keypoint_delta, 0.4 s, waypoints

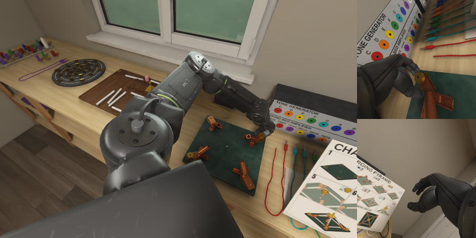R 532 258 -175, 44 77 47, 53 -64 56, 28, tips 13 19 105, 20 59 105, 5 60 105, -8 34 55, -18 33 50. L 384 588 427, -3 100 0, -96 -3 -29, 42, tips 4 -7 104, 20 -62 105, 5 -61 105, -8 -34 55, -18 -33 50. Base. Head 68 48. Camera 630, 0 74 67, 100 0 0

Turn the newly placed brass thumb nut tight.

R499500499t500500500i500499500r500500499l500500500 L499500499542502472470498530t509493501i500509500m500505500r500501500l500500500 B500500499 E499500
